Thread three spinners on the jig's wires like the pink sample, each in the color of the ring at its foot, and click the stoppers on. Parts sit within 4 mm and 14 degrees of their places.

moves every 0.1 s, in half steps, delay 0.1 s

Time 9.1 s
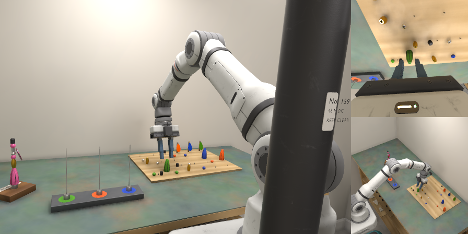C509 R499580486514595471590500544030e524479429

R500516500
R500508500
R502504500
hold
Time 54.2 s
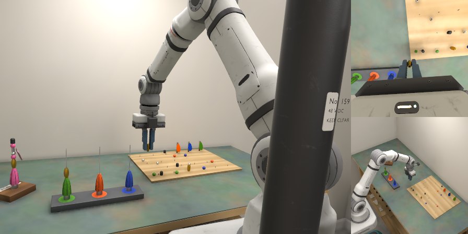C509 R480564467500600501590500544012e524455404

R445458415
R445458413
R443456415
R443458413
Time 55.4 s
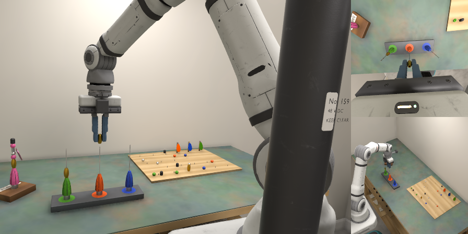C509 R451548424499600500590500544012e519444378

hold
R500506500
R500512500
R500514500
R500514500
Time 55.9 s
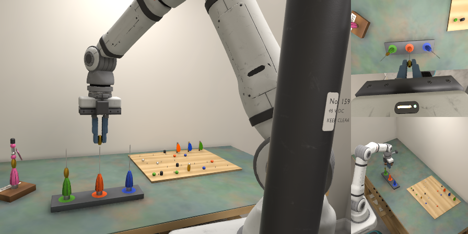C509 R451549424499600500590500544012e518445378

R502518500
R502526500
R500538500
R500548500
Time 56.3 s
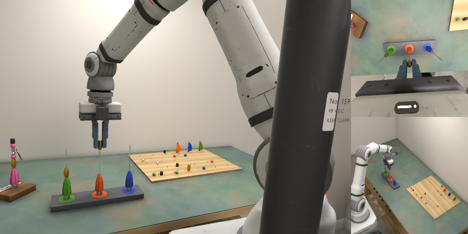C509 R451553424499600500590500544012e517446379

R500560500
R500566500
R500554500
R500534500
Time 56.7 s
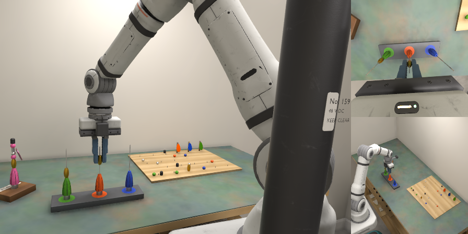C509 R451566424499600500590500544012e512449382

R502518498
R500510498
R500504500
hold
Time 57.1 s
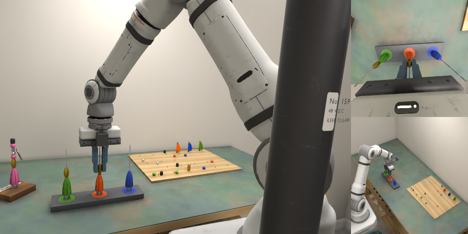C509 R451571424499600500590500544012e509451384

hold
hold
R500500500498500500512
hold
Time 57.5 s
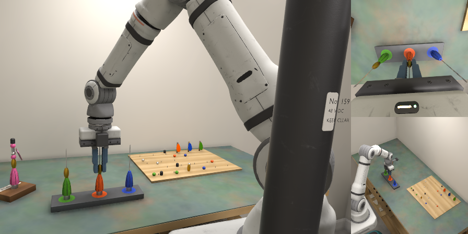C509 R451571424499600500590500544012e509451384

hold
hold
hold
hold
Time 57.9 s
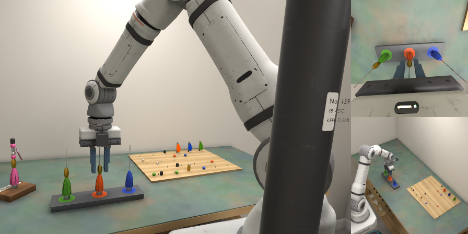C509 R451571424499600500590501544024e509451384

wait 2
R500478500
R500454500
R500426500
R500406500
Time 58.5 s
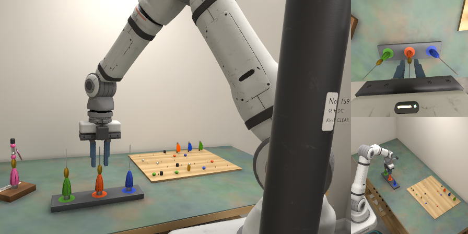C509 R451565424499600500590501544024e511450383

R502396502
R508400506
R530428530
R557464553
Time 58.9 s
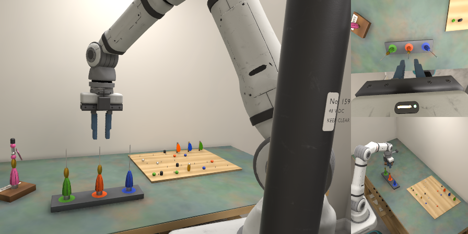C509 R452544425499600500590501544024e520444377

R571502567
R573526569
R573540569
R573542569
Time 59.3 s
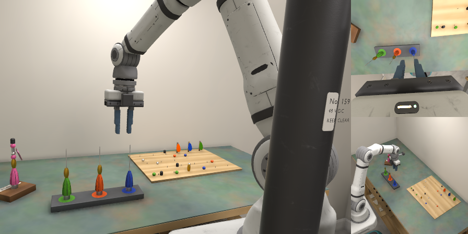C509 R467545439499600499590501544024e526442381

R573542567502500500500
R573544567
R573544567
R573544567
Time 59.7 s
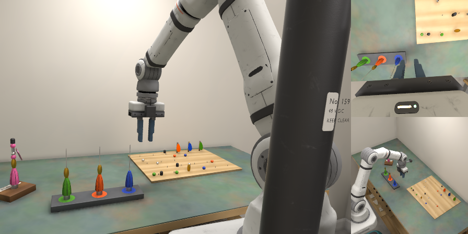C509 R483554453499600500590501544024e529445389

R571542567
R571542567
R573542569
R573542569
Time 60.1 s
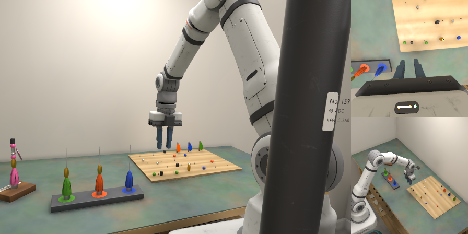C509 R498564467499600500590501544024e532449399

R573542567
R571544567
R569546565
R563546557
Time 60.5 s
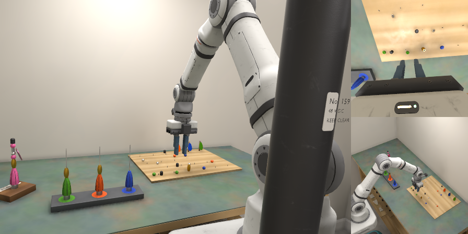C509 R514573482499600500590501544024e537455411

R543544539
R522538522
R508522508
R502506502
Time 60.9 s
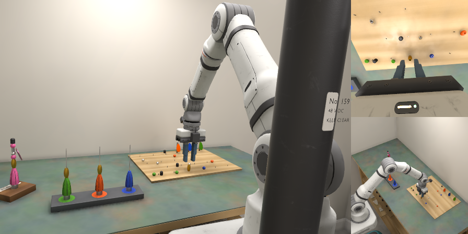C509 R522582489499600500590501544024e540462420

hold
hold
R500508500
R500518498
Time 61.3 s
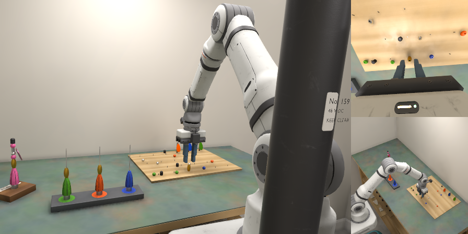C509 R522582489499600501590500544024e540463421

R500528498
R500532500
R500526500
R500516500
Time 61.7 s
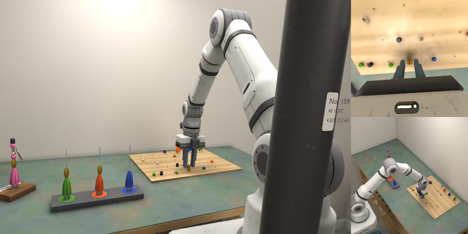C509 R522588489499600500590500544024e539465423

R500508498
R500504500
R500502500
R500500500500500498476
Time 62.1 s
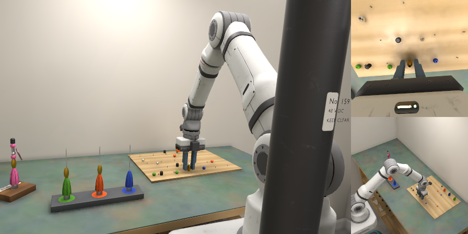C509 R522590489499600500590500544024e539467424

hold
hold
hold
hold
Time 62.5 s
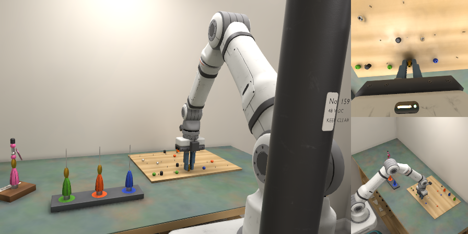C509 R522590489500600500590500544014e539467424

hold
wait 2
R500478500
R498454496
R482432476
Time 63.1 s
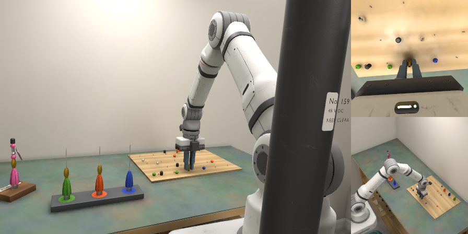C509 R522589489500600500590500544013e539466423

R463426457
R445430439
R437442429
R433450425
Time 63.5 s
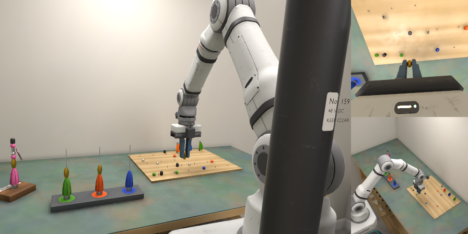C509 R515574481500600501590499544013e537456413

R433452423
R433452423
R433452423
R433452423
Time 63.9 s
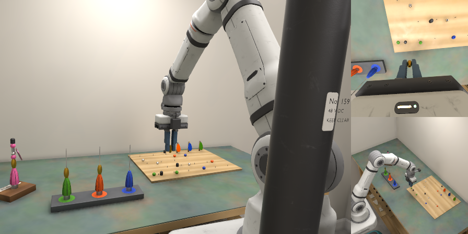C509 R500564465500600501590499544013e533448399

R433450425
R433452425
R433452425
R433454425
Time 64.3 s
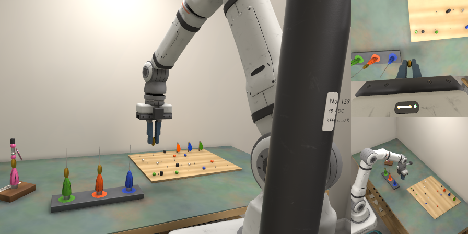C509 R486553449500600501590499544013e531443386

R437462429
R453486447
R472508468
R488512488
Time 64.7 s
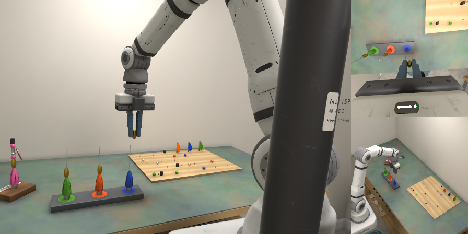C509 R473546435500600501590499544013e530440378

hold
hold
R500500500
hold
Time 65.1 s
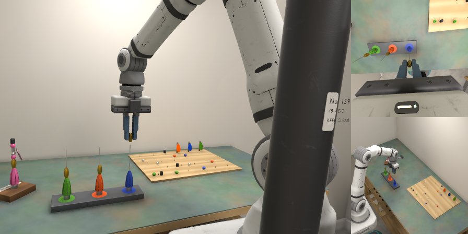C509 R472548433500600500590500544013e529441378

R500502500498500502500
R500502500498500504500
R500506500
R500510498
R500512498
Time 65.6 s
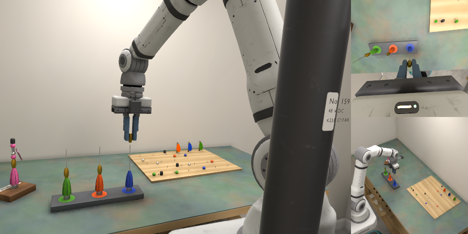C509 R471548433498600499590502544013e529441379

R502514500
R502518500
R500526500
R500538500
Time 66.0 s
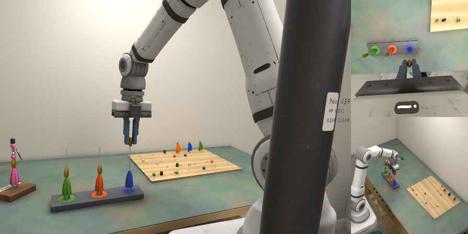C509 R472552433498600499590502544013e528441380

R500550500
R500560500
R500564500
R500552500
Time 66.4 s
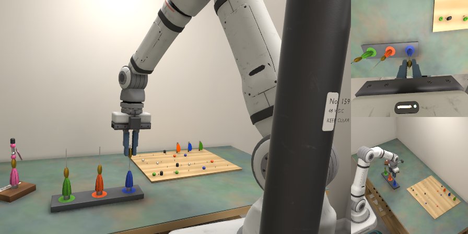C509 R472562433498600499590502544013e524444384

R500534498
R500518498
R500510500
hold
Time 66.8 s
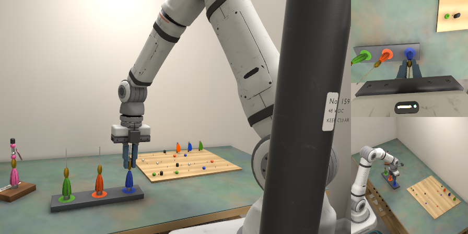C509 R471570433498600499590502544013e520447387

hold
hold
R500500500498500500511
hold
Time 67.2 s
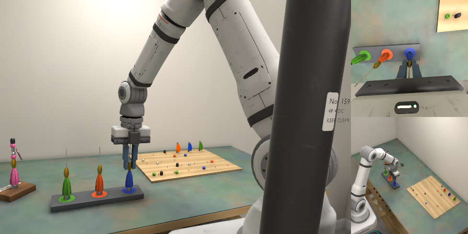C509 R472571433498600499590502544013e520447387

hold
hold
hold
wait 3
R500480500
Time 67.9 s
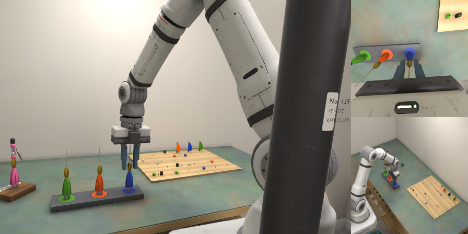C509 R471571433498600498590502544024e520447388

R500456500
R500428500
R502410500
R502400502
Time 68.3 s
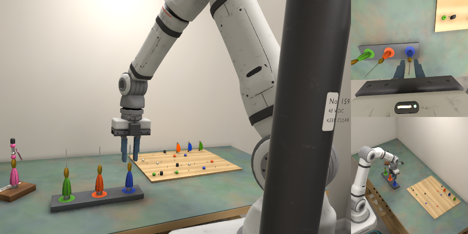C509 R471563433498600498590502544024e524444384

R508402508
R528436536500496500500
R549476563500492500500
R561512579500488498500
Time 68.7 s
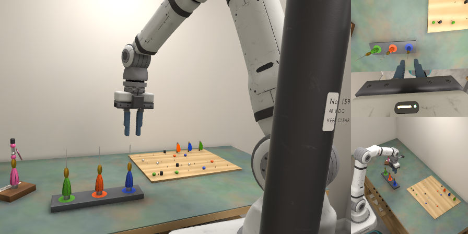C509 R474544436498600499589502545024e531440378

R563528579502484498500
R563534577502480500500
R563534579502480500500
R561538579502482498500
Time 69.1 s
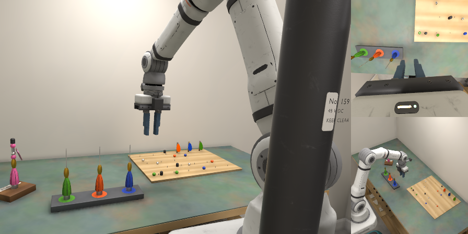C509 R487548452498600499584502555024e533442387

R559542575502482498500
R557552569502480498500
R553562565502480500500
R545574557502482500500
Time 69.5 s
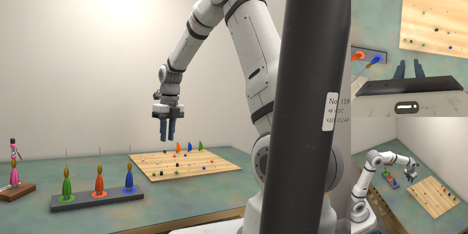C509 R500557468499600499575501566024e535448399

R539582547502484500500
R528590534502488498500
R518590520502492498500
R506572510
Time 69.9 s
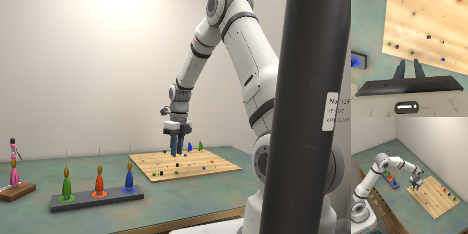C509 R509574479500600500567500574024e535456412

R502550502
R500524500
R500508500
hold
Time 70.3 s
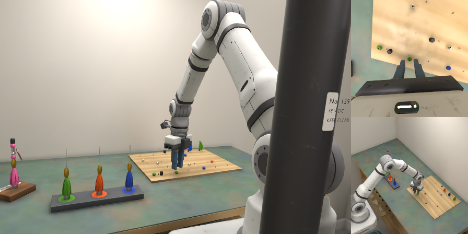C509 R510586480500600500566500575024e533462418

hold
hold
R500510500
R502520500
R502524500
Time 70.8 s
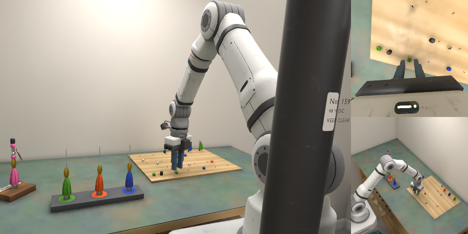C509 R510587480500600501566499575024e533463418

R500520498
R500512498
R500506500
hold
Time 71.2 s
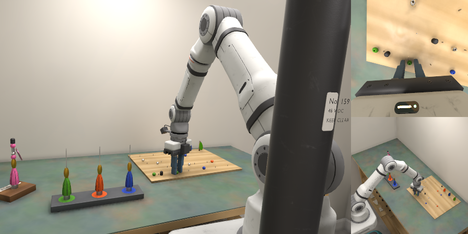C509 R510591480500600501566499575024e532465420

R500502500
R500500500500500500476
hold
hold
hold
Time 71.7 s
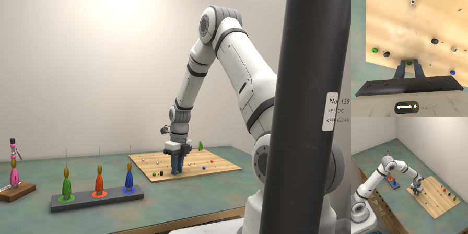C509 R510591480500600501566499575018e532465420

hold
hold
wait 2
R498476496
R492452492
